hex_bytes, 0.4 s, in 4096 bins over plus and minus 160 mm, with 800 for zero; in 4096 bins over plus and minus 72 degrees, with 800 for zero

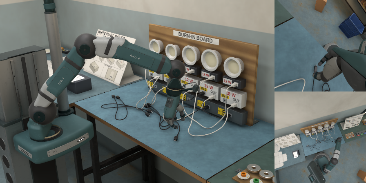R 140 703 1364, 39 84 38, -67 54 -50, 15, tips 15 26 125, 15 68 125, 6 44 74. Base. Camera 802, -2 38 93, 100 5 0

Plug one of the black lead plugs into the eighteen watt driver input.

72D8BB9C854F85BA74D9B800800800800800800800800800800800800
